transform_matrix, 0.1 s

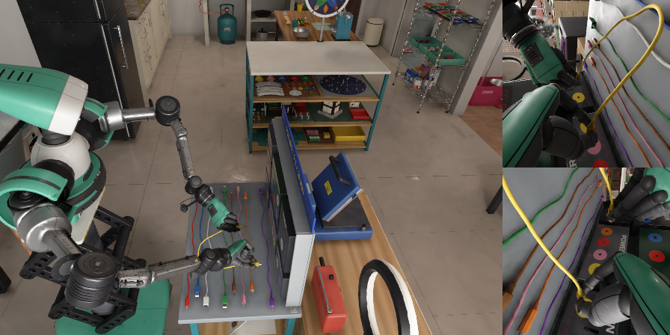R 631 -181 851, 76 -9 -64, 12 99 0, 1, tips 15 36 124, 16 59 126, 7 45 63, -10 43 56, -22 42 51. L 576 -31 871, 76 11 -64, -13 99 1, 1, tips 15 -35 124, 16 -58 126, 6 -45 63, -10 -43 56, -22 -42 51. Base. Camera 569 -889 1840, 5 78 -62, 100 -5 2
right matrix: -0.640 0.119 0.759 0.631 0.075 0.993 -0.093 -0.181 -0.765 -0.003 -0.644 0.851; gripper: 0.001; thumb: 0.015 0.036 0.124; index: 0.016 0.059 0.126; middle: 0.007 0.045 0.063; ring: -0.010 0.043 0.056; little: -0.022 0.042 0.051
left matrix: -0.632 -0.133 0.763 0.576 -0.081 0.991 0.107 -0.031 -0.771 0.006 -0.637 0.871; gripper: 0.001; thumb: 0.015 -0.035 0.124; index: 0.016 -0.058 0.126; middle: 0.006 -0.045 0.063; ring: -0.010 -0.043 0.056; little: -0.022 -0.042 0.051
base: 0.000 0.000 0.000

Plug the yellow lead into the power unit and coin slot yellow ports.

right matrix: -0.644 0.006 0.765 0.650 0.002 1.000 -0.006 -0.180 -0.765 -0.003 -0.644 0.849; gripper: 0.000; thumb: 0.016 0.045 0.121; index: 0.017 0.049 0.123; middle: 0.007 0.045 0.062; ring: -0.011 0.044 0.056
left matrix: -0.637 -0.020 0.770 0.605 -0.008 1.000 0.019 -0.040 -0.771 0.006 -0.637 0.869; gripper: 0.000; thumb: 0.017 -0.054 0.117; index: 0.019 -0.039 0.119; ring: -0.010 -0.044 0.056
